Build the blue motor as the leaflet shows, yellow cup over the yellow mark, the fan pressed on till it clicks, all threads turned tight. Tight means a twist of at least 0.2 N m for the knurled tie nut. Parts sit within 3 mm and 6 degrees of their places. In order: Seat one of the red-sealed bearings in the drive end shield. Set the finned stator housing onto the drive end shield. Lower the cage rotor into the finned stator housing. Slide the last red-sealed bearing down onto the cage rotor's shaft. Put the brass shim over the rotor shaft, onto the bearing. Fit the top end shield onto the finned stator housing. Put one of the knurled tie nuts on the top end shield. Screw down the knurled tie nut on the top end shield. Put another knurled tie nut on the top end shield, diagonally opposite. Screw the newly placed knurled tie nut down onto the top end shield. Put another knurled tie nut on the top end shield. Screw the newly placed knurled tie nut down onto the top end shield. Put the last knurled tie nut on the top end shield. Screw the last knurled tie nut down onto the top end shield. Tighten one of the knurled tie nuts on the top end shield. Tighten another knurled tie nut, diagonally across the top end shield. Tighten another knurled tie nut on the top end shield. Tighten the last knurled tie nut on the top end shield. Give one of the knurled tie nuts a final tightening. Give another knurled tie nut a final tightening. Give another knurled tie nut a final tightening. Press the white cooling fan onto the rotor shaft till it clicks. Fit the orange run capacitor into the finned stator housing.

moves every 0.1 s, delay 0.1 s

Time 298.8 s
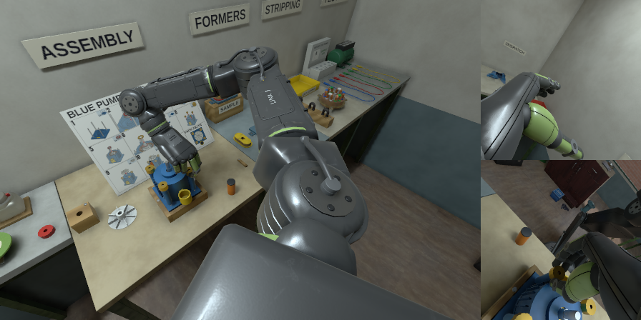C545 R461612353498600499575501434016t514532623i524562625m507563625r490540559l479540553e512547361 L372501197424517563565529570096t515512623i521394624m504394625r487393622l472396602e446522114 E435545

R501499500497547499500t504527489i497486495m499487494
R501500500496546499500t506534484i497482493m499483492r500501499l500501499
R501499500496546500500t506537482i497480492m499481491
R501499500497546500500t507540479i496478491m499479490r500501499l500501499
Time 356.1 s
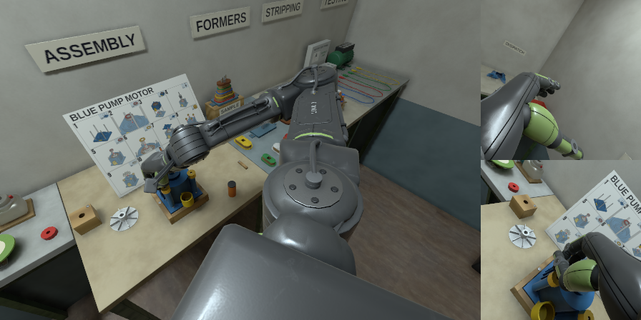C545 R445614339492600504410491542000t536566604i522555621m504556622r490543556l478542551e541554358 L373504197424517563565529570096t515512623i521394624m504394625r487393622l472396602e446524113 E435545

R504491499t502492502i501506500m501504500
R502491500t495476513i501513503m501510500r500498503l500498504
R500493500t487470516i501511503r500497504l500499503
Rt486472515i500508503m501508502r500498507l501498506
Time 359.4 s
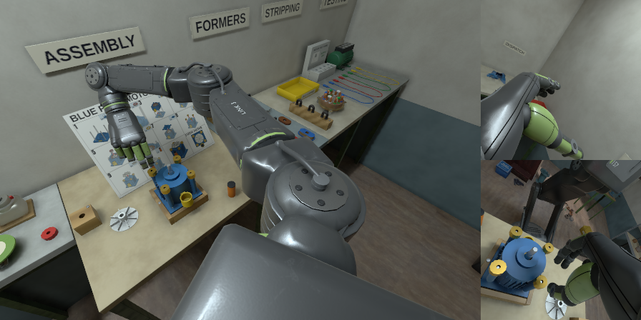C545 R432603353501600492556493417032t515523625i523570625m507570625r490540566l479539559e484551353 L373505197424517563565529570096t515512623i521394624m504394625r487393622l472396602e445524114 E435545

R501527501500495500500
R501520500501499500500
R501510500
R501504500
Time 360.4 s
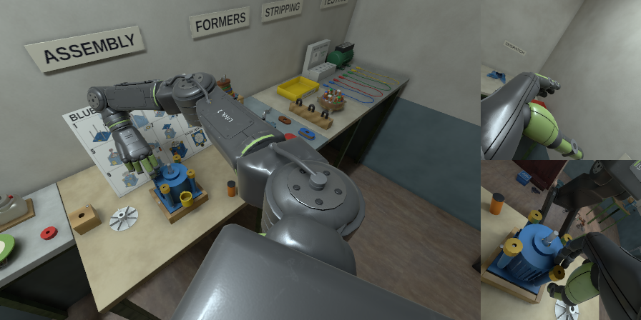C545 R431615354502600493565493424032t515523625i523570625m507570625r490540566l479539559e479555350 L373504197424517563565529570096t515512623i521394624m504394625r487393622l472396602e445524114 E435545

hold
hold
hold
Rt500511500i500491500m500490500
Ri500489500m500489500
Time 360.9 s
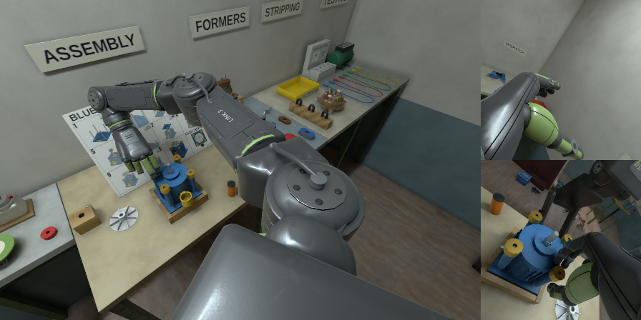C545 R432615354502600493565493424028t515525625i523569625m507568625r490540566l479539559e479555350 L373504197424517563565529570096t515512623i521394624m504394625r487393622l472396602e445524114 E435545

Rt500503499i500495500m500496500
Rt501513495i499496498m499495497r500500499l500500499
Rt504535483i498486494m499485491r500500497l500500498
Rt507550469i497476489m498476486l501500497
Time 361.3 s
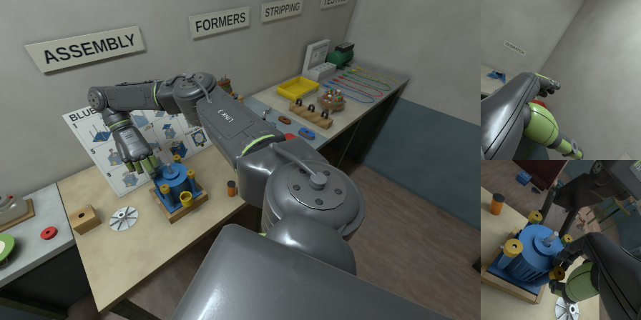C545 R432615354502600493565493424017t516531623i524563625m506564625r490540565l479539559e479555350 L373504197424517563565529570096t515512623i521394624m504394625r487393622l472396602e445524114 E435545

Rm499475486r500500497
Rt505542476i495481492m498476488r500500497l501501497
Rt505539480i492487495m498477489r500500497
Rt505542475i493487494m501474486r500500497l500500498
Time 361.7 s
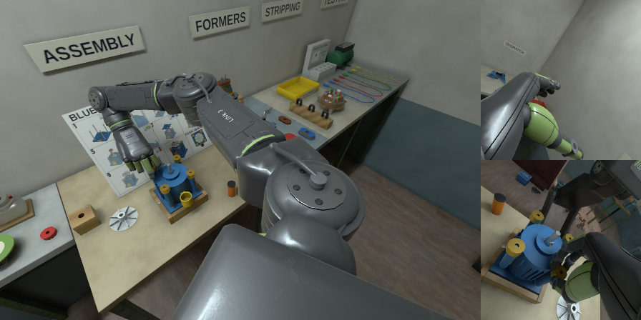C545 R432615355503600493565493424010t518536622i524558623m501564625r490540561l479540555e479555350 L373504197424517563565529570096t515512623i521394624m504394625r487393622l472396602e445524113 E435545

Rt504544471i496481491m503473484r500500497l500500498
Rt500542471i496477489m505473484l500500498
R500497497500503500500t496541472i494478489r500501497l500501498
R501497498500511500500t493539474i491483491m501473484
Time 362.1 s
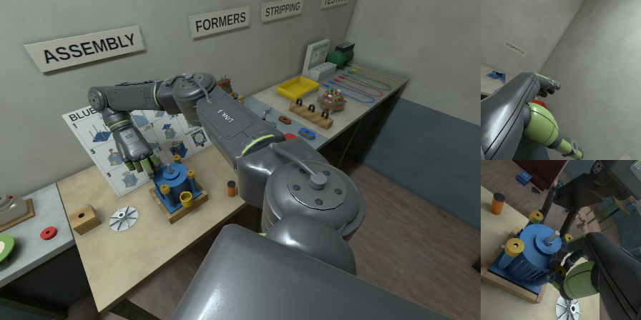C545 R432615355503600493564493424006t526539622i529557623m504562624r490540559l479540553e479555350 L373504197424517563565529570096t515512623i521394624m504394625r487393622l472396602e446524114 E435545

R501497498500517500500t492537477i492484492m501477487l500501499
R501497497500518500500t491534481i494485493m501479489r499501499l500501499
R499497497500515501500t491532482
R498497497500508501500t491532482m502476486r500501499l500501499
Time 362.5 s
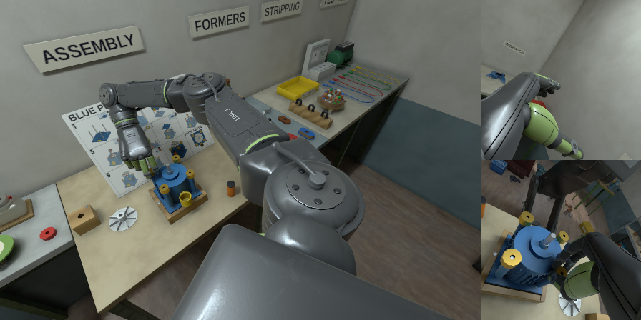C545 R432615355501600492545492411007t523539622i524559624m502563625r490541557l478541551e483556352 L373504197424516563565530570096t515512623i521394624m504394625r487393622l472396602e445524113 E435545

Rt491532482i497486494r500502499
Rt491532482
Ri496487494m499476487
Rt493533482i497490496
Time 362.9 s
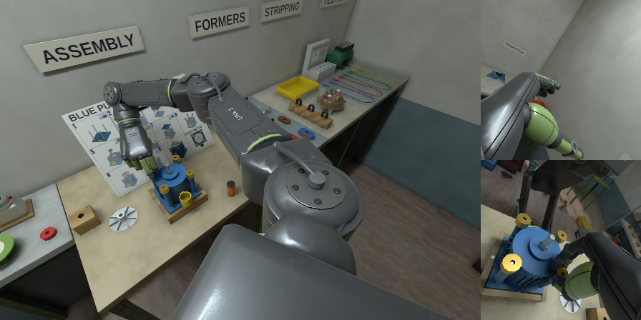C545 R432615355501600492541493409008t518537623i523556623m509565625r490543556l478542551e484556353 L372504197424516563565530570096t515512623i521394624m504394625r487393622l472396602e445524113 E435545

Rt502531484i498491496m496476488
Rt512530484
Rt515529484
Rt510515491i499493497m493479489
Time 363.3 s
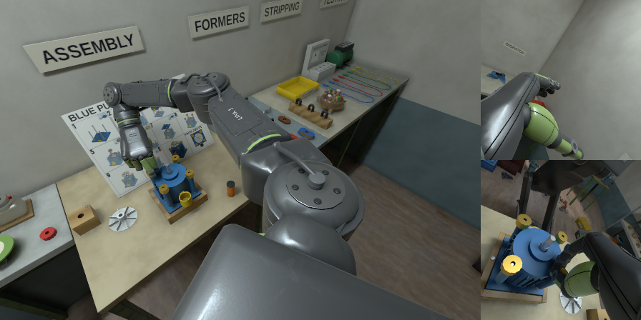C545 R432615354501600492542492410000t526551617i523555623m511561624r490543556l478542551e484556353 L372504197424516563565529570096t515512623i521394624m504394625r487393622l472396602e444523114 E435545

Rt502515490m494482489
Rt494513492m497483490
Ri498491496
Rt493509494
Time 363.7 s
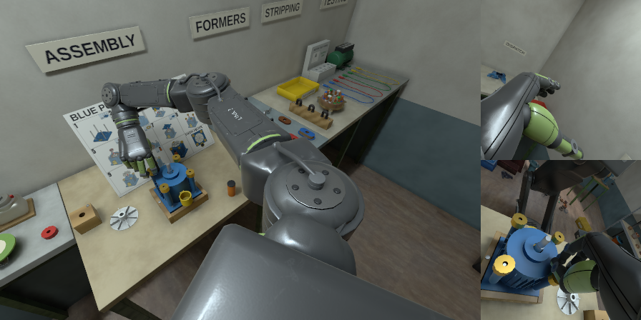C545 R432615354501600492542492410000t532558613i523557623m502553620r490543556l478542551e484556354 L372504197424516563565529570096t515512623i521394624m504394625r487393622l472396602e445523114 E435545

Rt493509494
hold
hold
R500496505t486464512i502513502m504519505r500497510l501497509
R500493505m505524505
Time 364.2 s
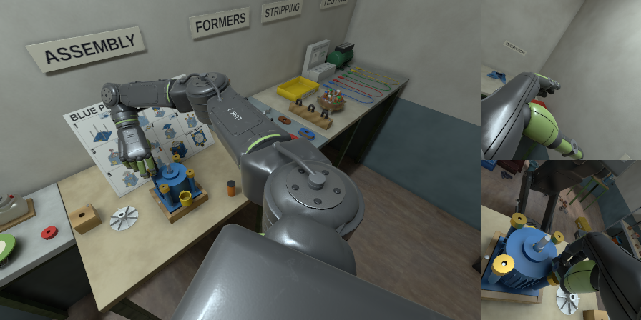C545 R431614354501600492542492410000t530557613i521558623m503555621r490542558l478541552e484556354 L372504197424516563565529570096t515512623i521394624m504394625r487393622l472396602e445524114 E435545

R501490504i502513503m506525505
R500490502t489470508i501505501m502508502r500500502l500500502
R500493501t492479503m499497500r500500501
R500493500499499500500t497495500m498493499
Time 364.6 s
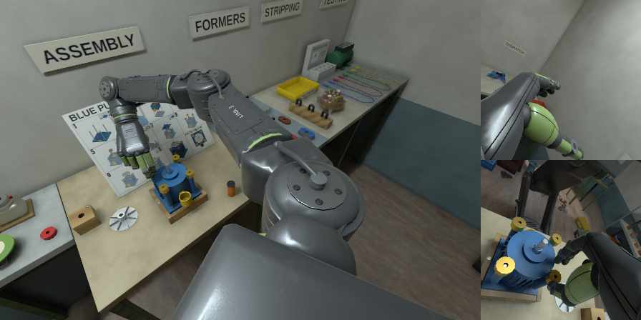C545 R431611354500600492542493409036t515523624i523571626m508577626r490540565l479539559e485554353 L372504197424517563565529570096t515512623i521394624m504394625r487393622l472396602e445523114 E435545

R501495499t500502500
Rt502505500
hold
Rt501502500
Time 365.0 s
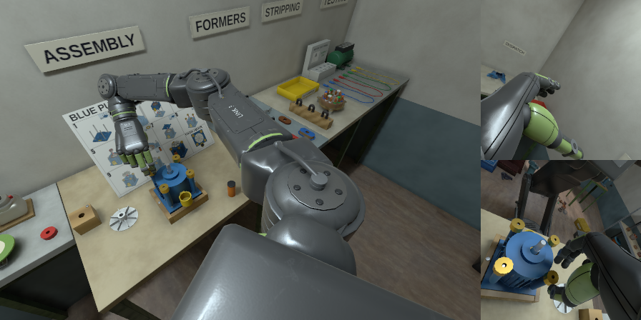C545 R432609354501600491543492410034t514522625i523571626m506571625r490540566l479539559e485554353 L373504197424517563565529570096t515512623i521394624m504394625r487393622l472396602e445524114 E435545

R501499500
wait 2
R501501499500497500500
R501504499500492500500
R500507499501487500500
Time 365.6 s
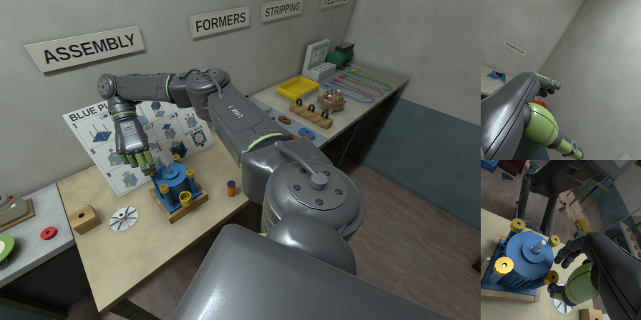C545 R431610354501600491546492411032t515523624i523571626m506571625r490540566l479539559e483554352 L373504197424517563565529570096t515512623i521394624m504394625r487393622l472396602e445524114 E435545

R499509499501485500500e485501492
R499508499500486500500e485501492
R500506500500490500500
R501503500500495500500
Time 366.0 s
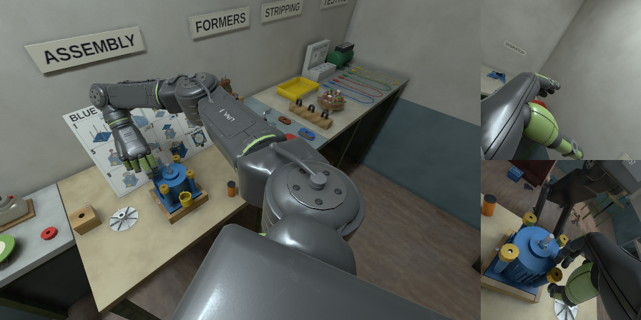C545 R431614354502600492561492421032t515523624i523571626m506571625r490540566l479539559e479555350 L373504197424517563565529570096t515512623i521394624m504394625r487393622l472396602e445524114 E435545

hold
hold
hold
Rt500506500i500493500m500494500
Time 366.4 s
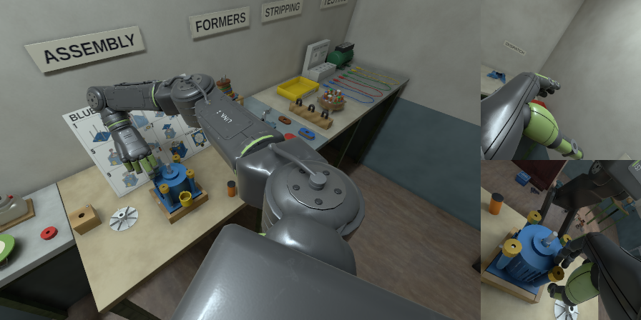C545 R431615354503600492565492424032t515523624i523571626m506571625r490540566l479539559e478555349 L373504197424516563565529570096t515512623i521394624m504394625r487393622l472396602e445524114 E435545

Rt500505500i500495500m500496500
Rt501516496i499492498m500493498r500500499l500501499
Rt500504500i500495500m500496500r500500501l500500501
Rt500498500i500498500m500496500r500500501l500500501
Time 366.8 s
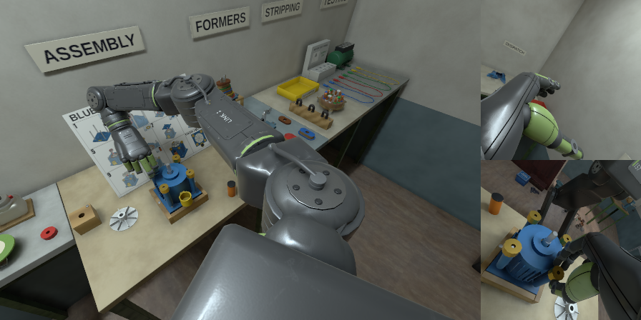C545 R431615354503600493564493424019t515530624i523565625m506565624r490540566l478539559e478555349 L373504197424517563565529570096t515512623i521394624m504394625r487393622l472396602e445524114 E435545

Rt500502500i500499500m500500501r500500501
Rt503526490i498489495m499490495r500500498l501501498
Rt506545476i497479491m499481490r500500497
Rt509551466i496474488m499476486r500500497l501500497
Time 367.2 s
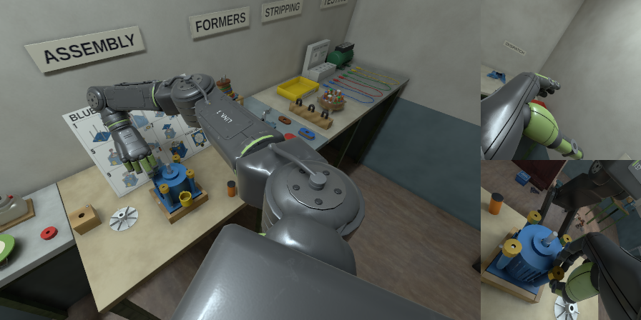C545 R431615354503600493564493424016t515531624i523563625m506562624r490540566l479539559e478555349 L373504197424517563565529570096t515512623i521394624m504394625r487393622l472396602e445524114 E435545

Rt508549467i496474488r500500497l501500497
Rt508549467i494473487m499475486r500500497
R503498498500499500500i490478489m500474485r500500497l500500498
Rt509548468r500500497l500500498
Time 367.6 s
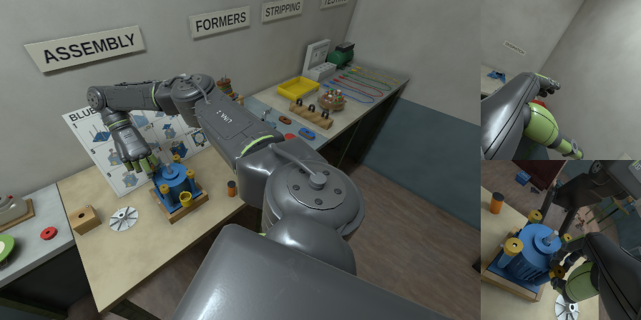C545 R431615354503600493565493424012t514534623i528559624m505563624r490540562l479540555e478555349 L373504197424517563565529570096t515512623i521394624m504394625r487393622l472396602e446524113 E435545

R502498497t509547470i492478490m500475486l500500498
R502498497500501500500t508545472i491481491m500476487r500501497l500501498
R502498498500508500500t508542475i492481491m500478488l500501498
R501499497500515500500t508541477m501479490r500501498l500501498
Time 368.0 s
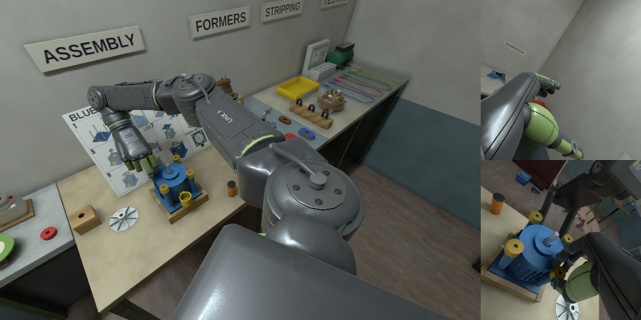C545 R431615354502600493563493423014t514533623i523563625m505563625r490540559l479540553e478555349 L373504197424517563565529570096t515512623i521394624m504394625r487393622l472396602e446524113 E435545

R502499498500518500500m499479489r500501498
R502499499500518500500t508545473i499474488m497478488l500501499
R503499500500511500500i499475489r499501499
R502499500500504500500
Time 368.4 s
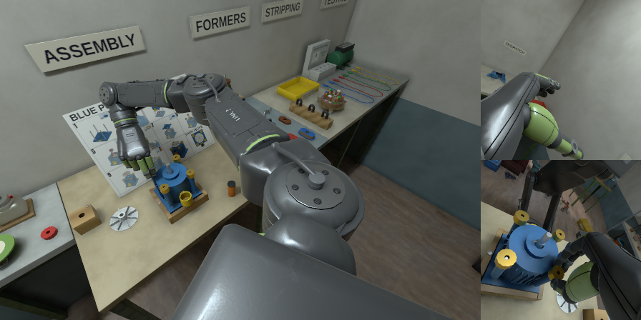C545 R431615354501600492543493410014t513532623i525562625m507562624r490542557l478541551e483556352 L373504197425517563565529570096t515512623i521394624m504394625r487393622l472396602e445524114 E435545

Rt509544474i494478490m497479489r499501499
R502499499t509541478i496479491m497480490
Rt509534483i495483493m497484492r500501499l500501499
Rt514534484i491486494m495483492r500501499
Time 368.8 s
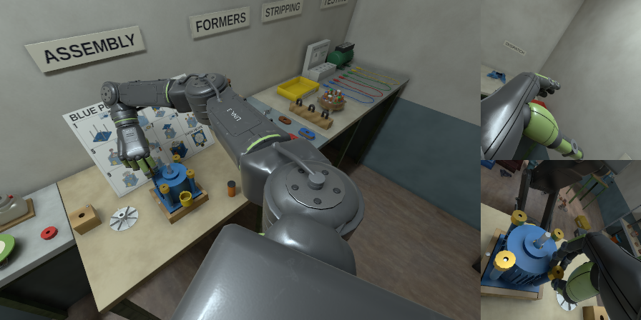C545 R431615354500600492541493409014t512532623i527560624m509563625r490542556l478542551e484556353 L373504197424517563565529570096t515512623i521394624m504394625r487393622l472396602e446524114 E435545

Rt523533483
Ri495483493
Rm501486493
Rt503510495m501491496
